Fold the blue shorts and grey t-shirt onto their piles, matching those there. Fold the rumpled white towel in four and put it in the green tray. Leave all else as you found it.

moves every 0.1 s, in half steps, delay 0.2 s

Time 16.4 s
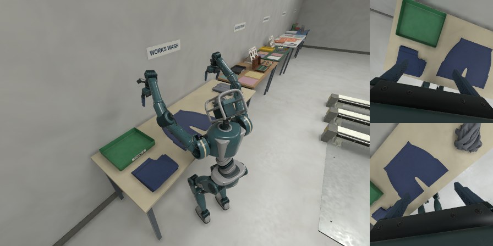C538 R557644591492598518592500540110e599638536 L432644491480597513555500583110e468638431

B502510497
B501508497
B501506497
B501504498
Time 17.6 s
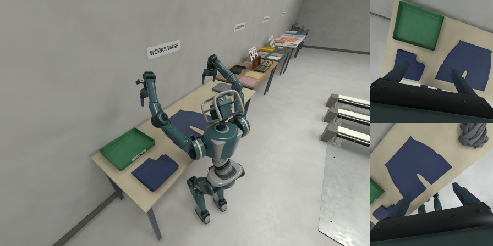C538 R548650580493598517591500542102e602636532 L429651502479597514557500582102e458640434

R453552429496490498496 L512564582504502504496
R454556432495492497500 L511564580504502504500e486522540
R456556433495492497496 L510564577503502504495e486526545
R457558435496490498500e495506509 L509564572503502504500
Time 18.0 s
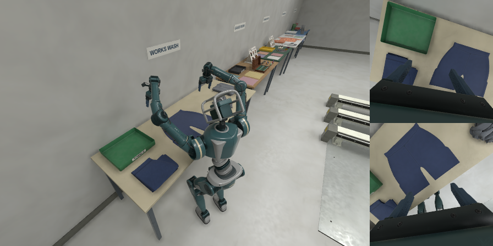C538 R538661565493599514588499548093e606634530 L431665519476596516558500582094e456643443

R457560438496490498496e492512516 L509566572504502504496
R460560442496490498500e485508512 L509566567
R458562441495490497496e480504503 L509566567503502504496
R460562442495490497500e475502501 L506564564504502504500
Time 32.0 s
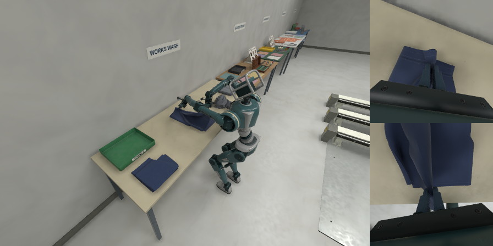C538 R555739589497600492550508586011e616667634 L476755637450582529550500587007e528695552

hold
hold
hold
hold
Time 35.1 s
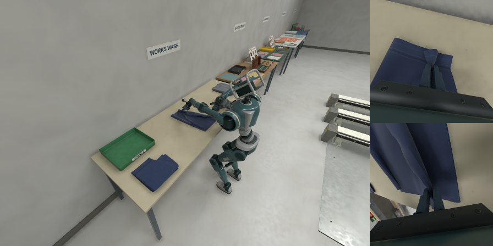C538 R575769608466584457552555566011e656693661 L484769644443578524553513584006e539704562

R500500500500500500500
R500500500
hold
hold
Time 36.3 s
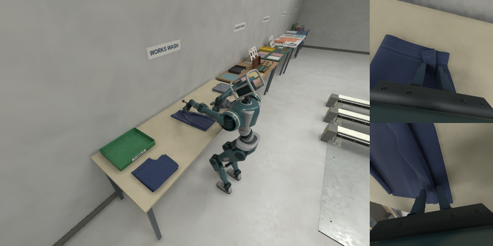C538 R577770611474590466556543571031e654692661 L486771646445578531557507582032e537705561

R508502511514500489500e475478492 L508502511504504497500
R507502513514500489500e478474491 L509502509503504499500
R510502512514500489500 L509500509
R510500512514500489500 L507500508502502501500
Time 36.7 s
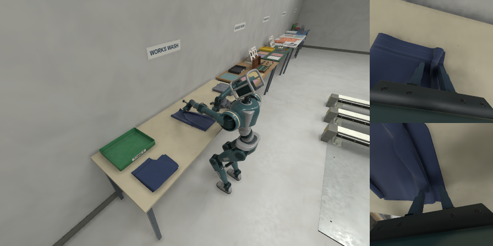C538 R579771614483596477559529575034e648686659 L488771648448577536560503580035e537705560

R510500512515500488500 L510498512504502500500
R509500513515500488500 L510500512
R511502514514498489500 L512500513503502499500
R512500515514500489500 L512500511503502499500
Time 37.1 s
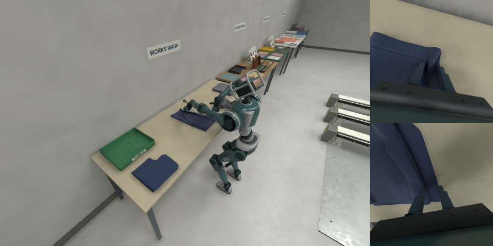C538 R581771616491599488561515578034e643683657 L490771650448576538561502579035e537705561

R512500515515500488500 L513500513504502502500
R511500514513500488500 L512500513
R506502510508500493500
R503500504 L502500501
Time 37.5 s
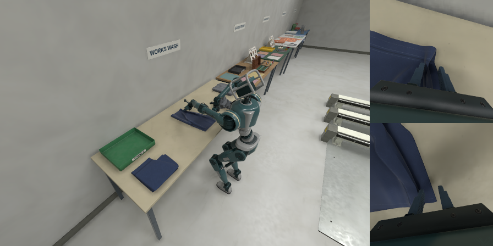C538 R583771619498600497562503579034e640680656 L492771653448576540562500579035e538706562

hold
hold
R495474493500500500496 L509474505498500495496
R489452486500500500492 L519450507494502490492
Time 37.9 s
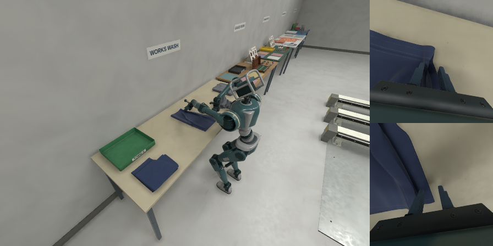C538 R583771620500600500562500579034e639680655 L493771653448575540562500579035e539706562

R484454478 L526450497489502486500
R479474476500500500496 L530474484487500482496
R470484476 L532486472485498481500
R464488473500500500496e463490481 L537488463485500481496
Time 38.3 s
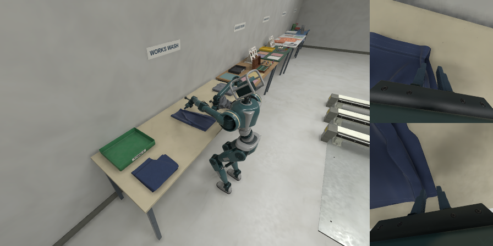C538 R580763616500600500562500579022e637676653 L498763652456583535562500578023e539700562

R459492470 L544490448485500481500
R451492468499500502496 L548492437485500481496
R444496465 L553496426485500481500
R443496467 L552498423485500481500
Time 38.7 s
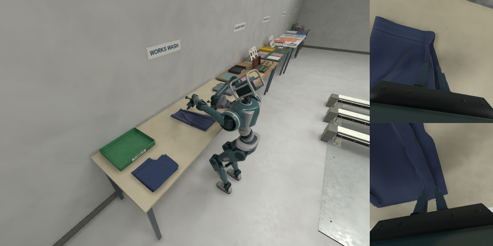C538 R573761610500600500562500579015e631675650 L506760644466590527562500578015e534695558

R464498477 L534500446
L513502479496500496500
R499500502
hold
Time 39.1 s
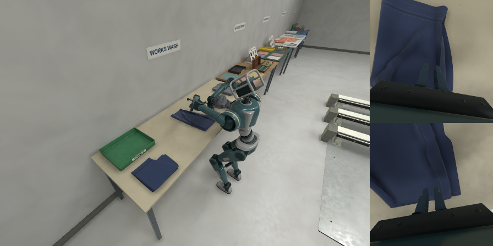C538 R564760605500600499562501578014e621676645 L514760631475595520562500578015e526688548

hold
hold
R499516497 L501516494497500496500
R497532492503500499500 L502532487495500493500
R496540489 L504540484493498492500
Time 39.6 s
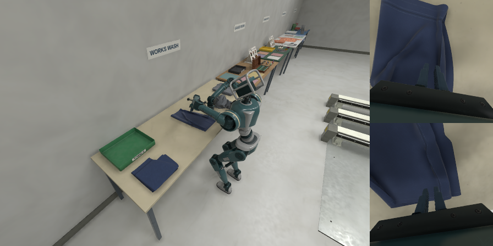C538 R564760605500600499562501578014e621676645 L514760631476595520562500578015e526688549

R496540489e480514490 L504538484495498493500
R497540492 L505536485495500493500
R496536491 L503534486495500493500
R498524495 L502522492
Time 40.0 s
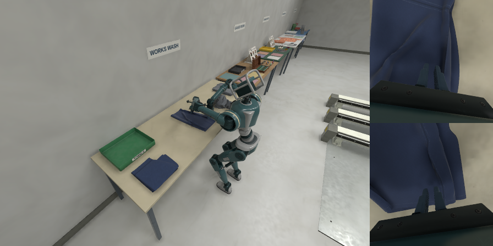C538 R563768603500600500562500578014e617680643 L515767629481597516562500579015e525692549

hold
hold
hold
L498500499
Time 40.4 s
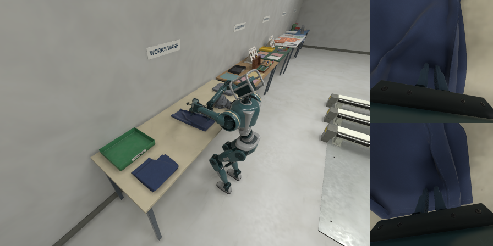C538 R563773602500600500562500578014e615682642 L515772627484598513562500579015e525695548

hold
R500502500 L500502500
hold
L499504502
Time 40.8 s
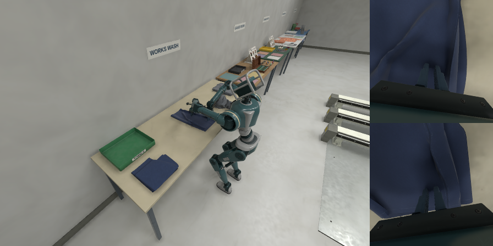C538 R563773602500600500562500578014e615682642 L515772627484598513562500579015e525695548

R500502500
R500504500 L502504501
R504504506 L506504505
R509502513 L508504511
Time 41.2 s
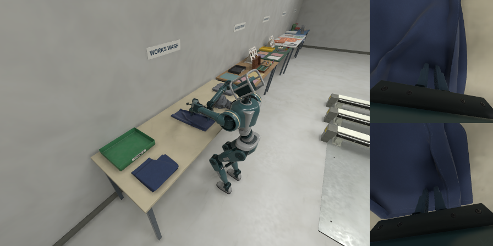C538 R563773602500600500562500578014e615683642 L515773627484598513562500579015e525695549

R513502518 L511502514
R512502517 L512502515
R512502515 L511502514
R512502515 L511502514
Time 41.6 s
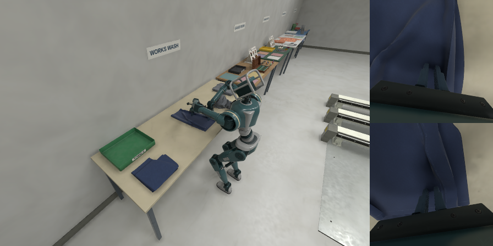C538 R565774605500600500562500578014e617683644 L517773629484598513562500579015e527696550

R512504517 L511502514
R512502517 L511504514
R512502517 L511504514
R512502517 L511502514
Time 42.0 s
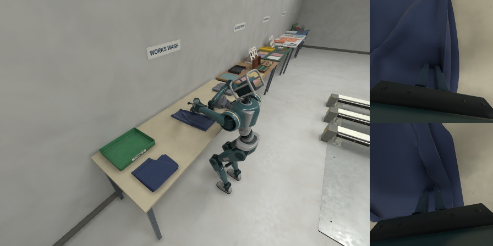C538 R567774608500600500562500578014e620683646 L519774632484598513562500579015e529697553

R512502517 L511502514
R512502515 L511504514
R512502515 L511504514
R512502517 L512504515
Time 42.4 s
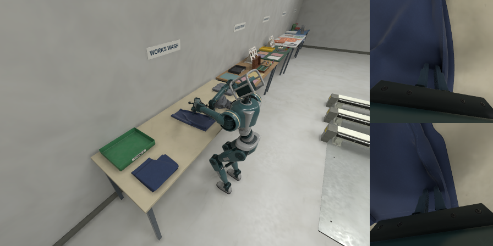C538 R569774611500600500562500578014e623683648 L521774635484598513562500579015e532699556

R512502517 L512502515
R512502517 L511502514
R508502511 L507502508
L503502504
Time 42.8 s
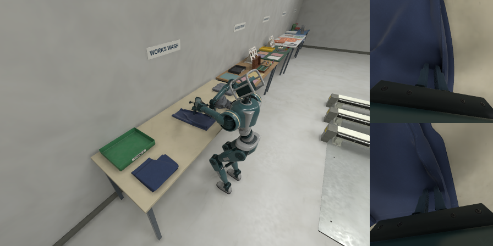C538 R572775615500600500562500578014e626683650 L524774638484598513562500579015e535700559

hold
hold
L496470494497486496508
L491442487495472493515
L487434482496466491500
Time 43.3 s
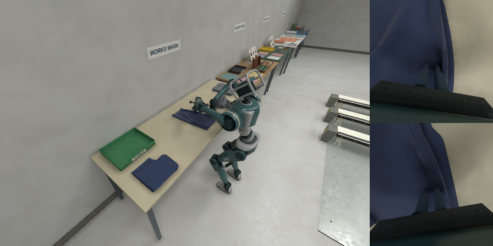C538 R573775616500600500562500578014e628683651 L524774639484598513562500579015e536700560

L488452480496464491512
L487472478496464494500
L486490475498464495506
L483498471500464496500
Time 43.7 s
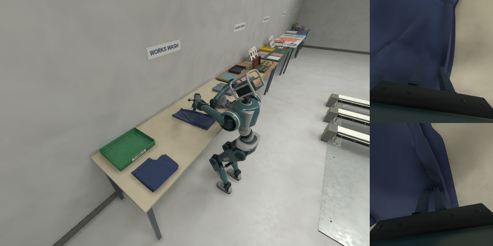C538 R573775616500600500562500578014e628683651 L522762635488599506539499592036e534694558

L481498468500464496505
L480498465500464496500
L479498462500464496506
L478498460500464496500
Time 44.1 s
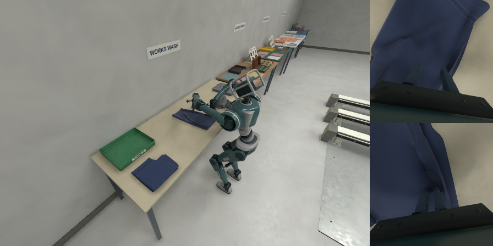C538 R573775616500600500562500578014e628683651 L519761629489599503517499599047e531692554

L476498459500464496506
L477500457500464496500
L477500457500466496506
L476500459500466496500
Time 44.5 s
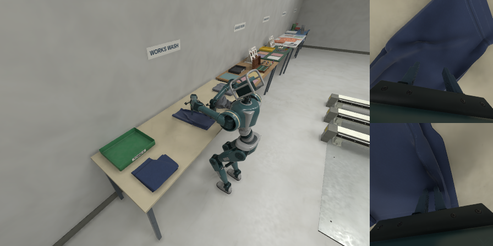C538 R573775616500600500562500578014e628683651 L514761621492600501490498599059e525691547

L476500459501464494506
L478500460501464494500
L478500460500464496505e483488467
L479500462500464496500
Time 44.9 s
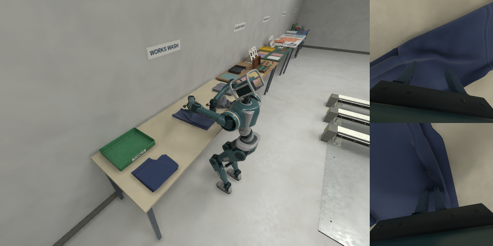C538 R573775616500600500562500578014e628683651 L509761612496600500465498594072e520689539

L480500465500464496503
L481508470499466497500
L482520473499466497500
L483550476501466498500
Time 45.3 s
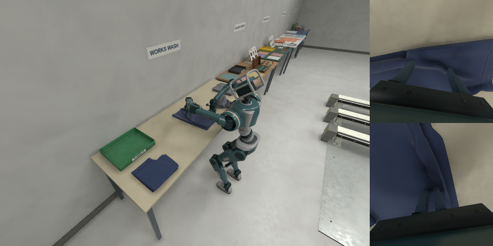C538 R573775616500600500562500578014e628682651 L505761604500600500441500581080e516688532

L484570478500470500500
L490554488500482500500
L496520496
hold
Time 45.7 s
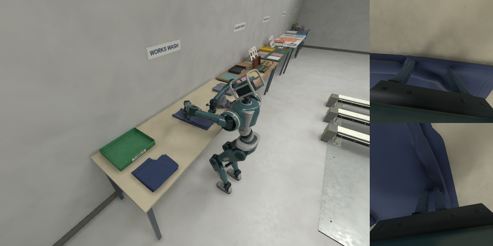C538 R573775616500600500562500578014e628682651 L501770599501600500423501564080e514692529

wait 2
L500502500
L500504500
L500506500
L500506500
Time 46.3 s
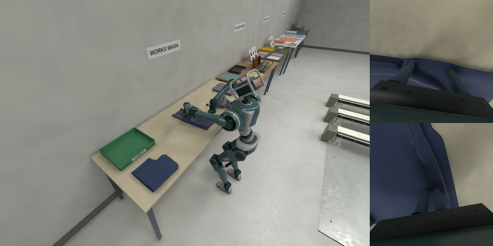C538 R573775616500600500562500578014e628682651 L501772598501600500422500562080e514693529

L500508500
hold
L500504500
L500504500
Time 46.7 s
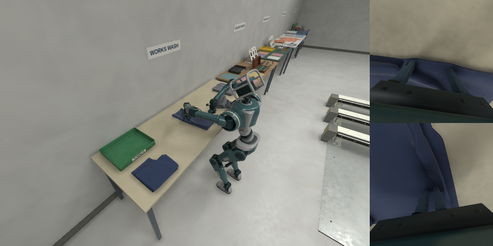C538 R573775616500600500562500578014e628682651 L501773598501600500422500562080e514693529

L500506500
hold
L500504500
hold
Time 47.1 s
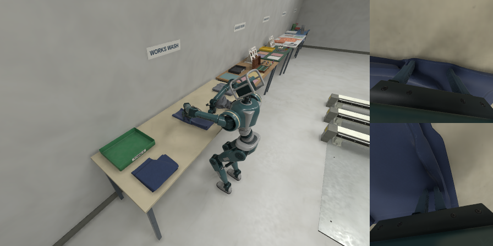C538 R573775616500600500562500578014e628682651 L501774598501600500422501562080e514694529

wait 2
R501502503 L500504500
R505500507
R508500511 L500506500
R510502512
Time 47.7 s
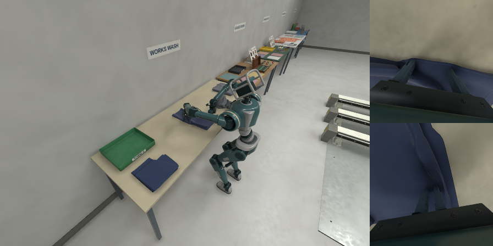C538 R573775616500600500562500578014e628682651 L501775598501600500422500562080e514694529

R508502511 L500506500
R508502511
R508502511 L500508500
R508500511
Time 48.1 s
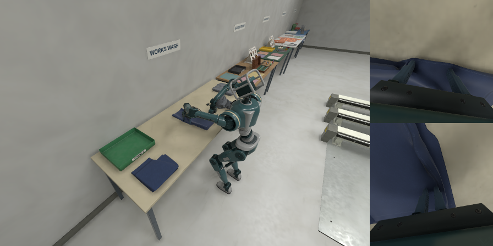C538 R574774618500600500562500578014e630682652 L501775598501600501422500562080e514694529

R508502511
R507502513
R507502513
R510502512
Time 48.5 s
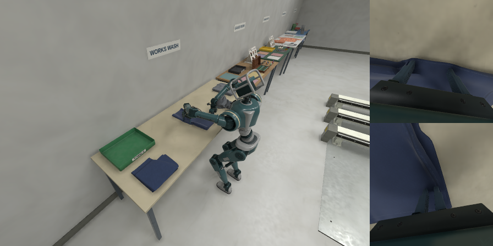C538 R576774620500600500562500578014e632682653 L501775598500600501422500562080e514694529

R508502511
R508502511
R508502511
R508502511
